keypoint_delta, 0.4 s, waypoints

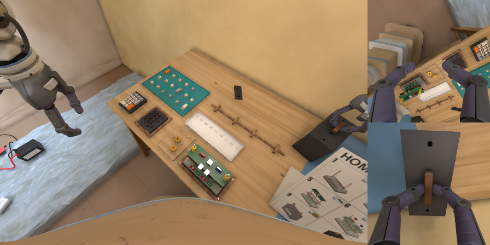R 576 497 300, 0 100 0, -57 0 82, 8, tips 0 -13 146, 0 12 147. L -262 319 213, 0 100 0, -26 0 97, 47, tips 0 32 146, 0 -32 147. Base. Head 0 57. Camera 643, 0 84 54, 100 0 0

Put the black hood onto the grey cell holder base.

R499494500498499507508499493t500527485i500464477 L500500500501501496498501505t500500500i500500500 B500500500
